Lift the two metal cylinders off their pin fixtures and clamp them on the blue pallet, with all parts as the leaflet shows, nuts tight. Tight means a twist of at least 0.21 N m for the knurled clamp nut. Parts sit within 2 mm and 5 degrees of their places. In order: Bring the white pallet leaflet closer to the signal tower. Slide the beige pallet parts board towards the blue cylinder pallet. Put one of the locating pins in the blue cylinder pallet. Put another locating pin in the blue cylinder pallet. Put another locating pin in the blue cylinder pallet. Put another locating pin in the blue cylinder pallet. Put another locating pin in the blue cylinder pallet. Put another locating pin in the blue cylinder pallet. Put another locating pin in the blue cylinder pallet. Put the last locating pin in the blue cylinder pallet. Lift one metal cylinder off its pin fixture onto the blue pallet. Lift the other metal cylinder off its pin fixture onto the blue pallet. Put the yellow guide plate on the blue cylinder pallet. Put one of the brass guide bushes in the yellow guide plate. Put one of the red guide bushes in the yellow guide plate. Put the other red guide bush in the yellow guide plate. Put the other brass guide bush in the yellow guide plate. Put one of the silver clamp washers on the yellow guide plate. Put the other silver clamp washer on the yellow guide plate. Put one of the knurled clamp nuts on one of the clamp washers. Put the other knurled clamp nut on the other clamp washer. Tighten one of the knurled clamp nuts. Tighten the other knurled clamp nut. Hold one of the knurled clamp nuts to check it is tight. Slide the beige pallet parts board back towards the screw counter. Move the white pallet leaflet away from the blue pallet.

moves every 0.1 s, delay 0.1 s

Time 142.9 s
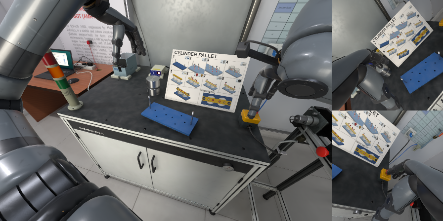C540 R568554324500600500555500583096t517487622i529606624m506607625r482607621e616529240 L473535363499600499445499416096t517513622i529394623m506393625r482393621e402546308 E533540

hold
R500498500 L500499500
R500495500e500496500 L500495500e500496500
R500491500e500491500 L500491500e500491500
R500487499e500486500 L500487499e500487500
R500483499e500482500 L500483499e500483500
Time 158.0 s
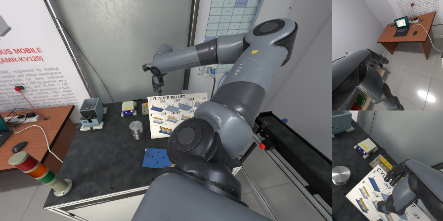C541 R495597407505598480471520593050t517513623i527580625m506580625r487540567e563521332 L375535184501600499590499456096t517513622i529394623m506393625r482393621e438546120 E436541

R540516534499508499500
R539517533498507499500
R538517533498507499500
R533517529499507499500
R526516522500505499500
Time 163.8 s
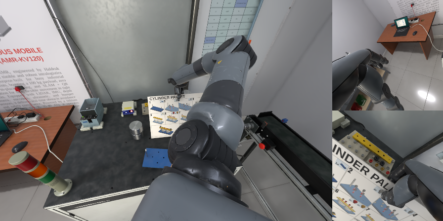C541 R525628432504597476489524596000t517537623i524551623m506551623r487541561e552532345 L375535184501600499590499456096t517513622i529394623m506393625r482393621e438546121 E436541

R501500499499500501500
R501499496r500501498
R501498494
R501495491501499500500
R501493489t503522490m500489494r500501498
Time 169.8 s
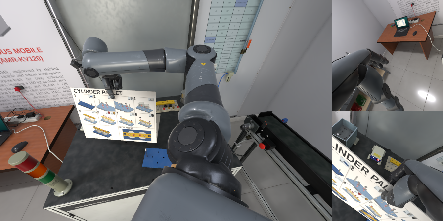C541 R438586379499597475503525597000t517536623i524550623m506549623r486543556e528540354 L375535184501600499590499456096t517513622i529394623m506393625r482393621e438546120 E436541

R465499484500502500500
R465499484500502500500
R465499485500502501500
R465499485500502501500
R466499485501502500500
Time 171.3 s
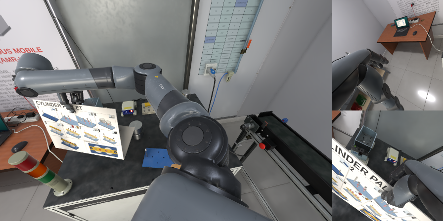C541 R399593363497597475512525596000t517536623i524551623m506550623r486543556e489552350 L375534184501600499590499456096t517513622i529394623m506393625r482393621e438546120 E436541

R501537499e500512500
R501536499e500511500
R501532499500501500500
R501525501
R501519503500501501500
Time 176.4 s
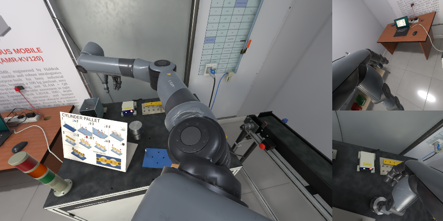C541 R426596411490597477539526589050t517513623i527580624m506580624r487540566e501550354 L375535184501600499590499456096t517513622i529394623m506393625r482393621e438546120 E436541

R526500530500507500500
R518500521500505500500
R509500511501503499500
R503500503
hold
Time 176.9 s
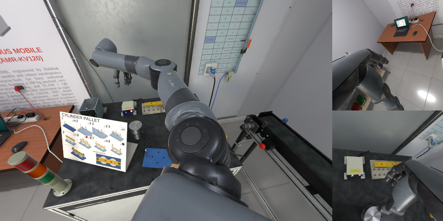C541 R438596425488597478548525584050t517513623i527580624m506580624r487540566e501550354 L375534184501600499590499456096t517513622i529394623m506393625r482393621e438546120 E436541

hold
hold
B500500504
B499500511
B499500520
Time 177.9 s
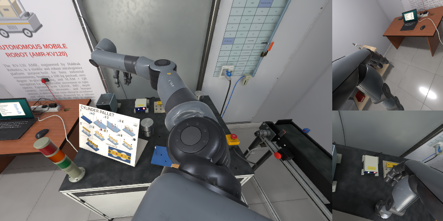C541 R438596425488597479548525584050t517513623i527580624m506580624r487540566e503550354 L375534184501600499590499456096t517513622i529394623m506393625r482393621e436546122 E436541

B496500561
B497500566
L501500498 B496500571
R499500499 B495500575
R499500499 B495500580
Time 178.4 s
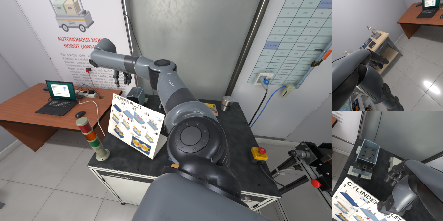C541 R437596425488597479549525584050t517513623i527580624m506580624r487540566e504550354 L375534184501600499590499456096t517513622i529394623m506393625r482393621e435546122 E436541

B496500583
B495500585
B495499586
B495500586
B495500585
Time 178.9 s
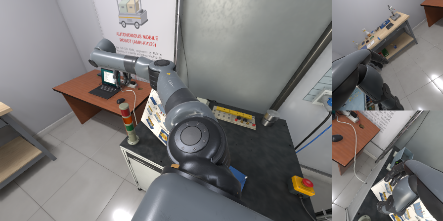C541 R437596425488597479548525584050t517513623i527580624m506580624r487540566e501550354 L375534184501600499590499456096t517513622i529394623m506393625r482393621e438546120 E436541

B495500583
B495500581
B495500579
B495500575
B496500571
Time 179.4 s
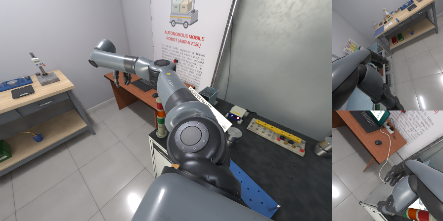C541 R437596425488597479549524584050t517513623i527580624m506580624r487540566e504550355 L375534184501600499590499456096t517513622i529394623m506393625r482393621e435546123 E436541

B496500566
B496500560
R501500501 B497500554
B497500547
L500500502 B497500540
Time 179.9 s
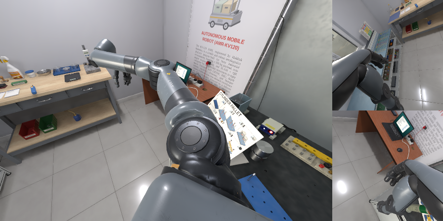C541 R437596425488597479548524584050t517513623i527580624m506580624r487540566e503550355 L375534184501600500590499456096t517513622i529394623m506393625r482393621e436547122 E436541

R501500501 B498500532
R502500501 B499500525
B499500517
R502501501 L500499502 B499500508
B498500500
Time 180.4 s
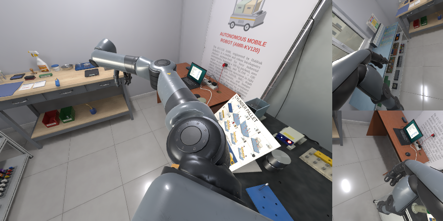C541 R438596425488597479549524584050t517513623i527580624m506580624r487540566e501550354 L375534184501600500590499456096t517513622i529394623m506393625r482393621e438546120 E436541

R501500501 B494500490
B488500479
R503499500 B480501468
R505499500 L504499500 B474501458
R507498500 B468501451
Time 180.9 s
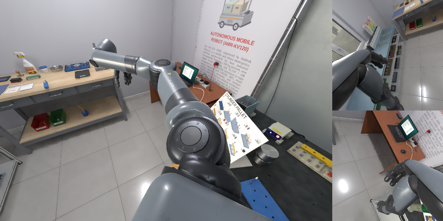C541 R438596425489597479549524584050t517513623i527580624m506580624r487540566e503550354 L375535184501600499590499456096t517513622i529394623m506393625r482393621e440546120 E436541

R505498500 L505498500 B463502445
B459502437
L501500499 B455503430
R501499499 B452503426
B449504422
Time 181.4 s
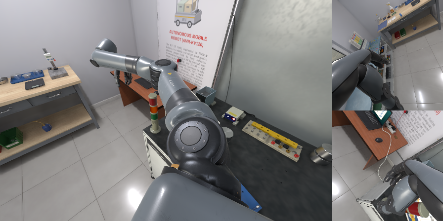C541 R439596425488597479549525584050t517513623i527580624m506580624r487540566e496550355 L375534185501600499590499456096t517513622i529394623m506393625r482393621e439546119 E436541

L502499499 B448504420
B448504419
B449504422
R499499498 B450504424
B452503428
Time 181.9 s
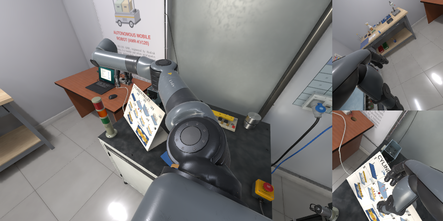C541 R438596425488597478548525584050t517513623i527580624m506580624r487540566e495550355 L375534185501600499590499456096t517513622i529394623m506393625r482393621e438545119 E436541

B455503433
B459503438
B465502444
R497501500 B470502454
L497501499 B476501464
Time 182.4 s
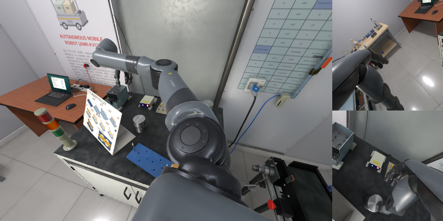C541 R438596425487597479548525584050t517513623i527580624m506580624r487540566e497550355 L375534185501600499590499456096t517513622i529394623m506393625r482393621e437546120 E436541

R496500499 B481501473
R496500498500500500500 B488501482
R497500499 L498501498
R496501500
R496501501
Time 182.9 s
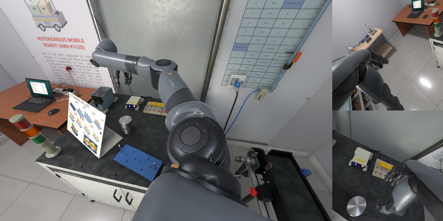C541 R438595425487597479548525584050t517513623i527580624m506580624r487540566e501550355 L375534184501600500590499456096t517513622i529394623m506393625r482393621e437546121 E436541

hold
hold
hold
R502499499
hold
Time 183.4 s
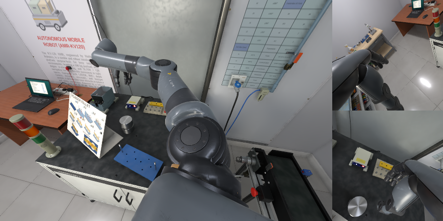C541 R438596425487597479548525584050t517513623i527580624m506580624r487540566e501550354 L375534184501600499590499456096t517513622i529394623m506393625r482393621e438546120 E436541

hold
hold
B500500500
R501503500e500503500 L501503500e500503500
R501509500e500509500 L501509500e500509500
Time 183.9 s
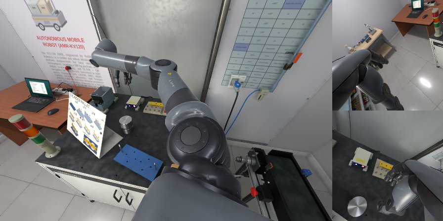C541 R438596425488597479548525584050t517513623i527580624m506580624r487540566e502550354 L375534184501600499590499456096t517513622i529394623m506393625r482393621e438546120 E436541

R501516500e500516500 L501516500e500516500
R499522500e500521500 L500522500e500522500
R499527500e501524500 L499527500e500527499
R499523500e500522500 L499524500e500523500
R500521500e500521500 L500521500e500521500
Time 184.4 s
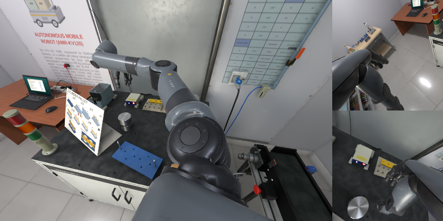C541 R438598425488597478548525584050t517513623i527580624m506580624r487540566e502550354 L375536184501600499590499456096t517513622i529394623m506393625r482393621e438546120 E436541

R501520500e500521500 L501520499e500520500
R501519499e501519500 L501518499e500519500
R500520499e501520500 L500520500e500520500
R500520500e500520500 L500520500e500520500
R500519500e500519500 L500519500e500519500
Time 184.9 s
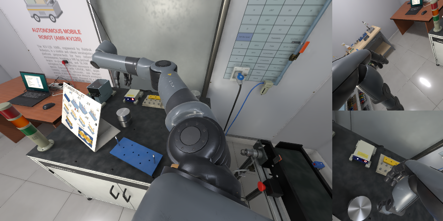C541 R438598425487597479548525584050t517513623i527580624m506580624r487540566e501550354 L375536184501600499590499456096t517513622i529394623m506393625r482393621e438546120 E436541

R500518500e500519500 L500518500e500518500
R500518500e500519500 L500518500e500518500
R501518500e500518500 L501518500e500518500
R500514500e500516500 L500515500e500515501
R500508500e499512500 L500508500e500509501
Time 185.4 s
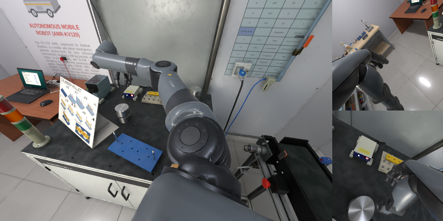C541 R438598425487597479548525584050t517513623i527580624m506580624r487540566e501550354 L375536184501600499590499456096t517513622i529394623m506393625r482393621e438547120 E436541

L500502500
hold
hold
hold
hold
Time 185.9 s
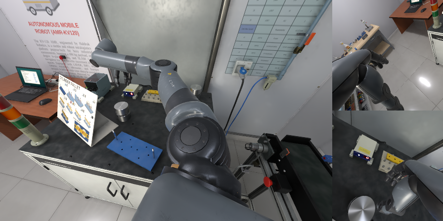C541 R438596425487597479548525584050t517513623i527580624m506580624r487540566e501550354 L375534184501600499590499456096t517513622i529394623m506393625r482393621e438546120 E436541

Rt500499501i500502501
Rt500494502i501508502m500491497
Rt500485501i502515502m500472480
Rt500479499i502521499m500466461
Rt500480497m500476457
Ri501510497m500490474
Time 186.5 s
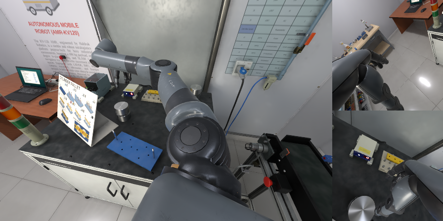C541 R438596425487597479548525584058t517500625i528596626m506553605r487540566e501550354 L375534184501600499590499456096t517513622i529394623m506393625r482393621e438546120 E436541

hold
Rm500500495
hold
R505500502t500505501i499496500
R512501506501498499500t500511502i499491500
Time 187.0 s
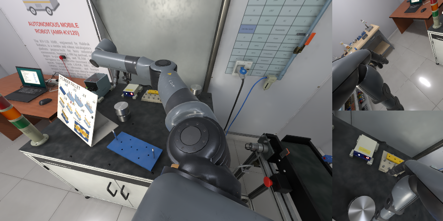C541 R438596425487597479548525584070t517487622i529602625m506544575r487540566e501550354 L375534184501600499590499456096t517513622i529394623m506393625r482393621e438546120 E436541

R522506511502497499500i499490500
R532515515503496499500t500512501i499493499
R540523518504495498500t500512500i499493499
R542527519504494498500t500511500i499490500
R542528520504494498500t500510500i499489500
